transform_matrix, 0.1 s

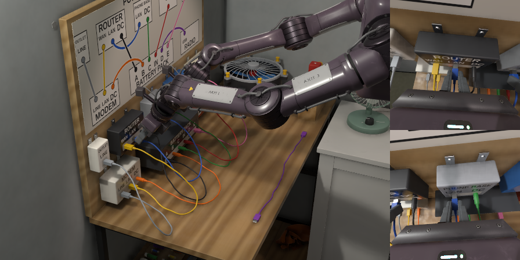R 724 -64 199, 57 -8 -82, -15 -99 0, 14. L 748 87 198, 57 -9 -82, -15 -99 0, 14. Base. Camera 166 1448 1085, 25 -83 -50, -96 -28 -1
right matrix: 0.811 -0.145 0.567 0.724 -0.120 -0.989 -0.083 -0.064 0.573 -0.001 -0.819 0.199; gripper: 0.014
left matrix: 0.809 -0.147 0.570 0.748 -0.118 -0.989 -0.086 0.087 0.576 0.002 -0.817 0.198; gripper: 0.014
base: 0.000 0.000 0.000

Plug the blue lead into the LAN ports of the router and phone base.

right matrix: 0.806 -0.145 0.574 0.731 -0.119 -0.989 -0.083 -0.065 0.580 -0.002 -0.815 0.199; gripper: 0.000
left matrix: 0.799 -0.147 0.583 0.754 -0.113 -0.989 -0.094 0.086 0.591 0.009 -0.807 0.199; gripper: 0.000
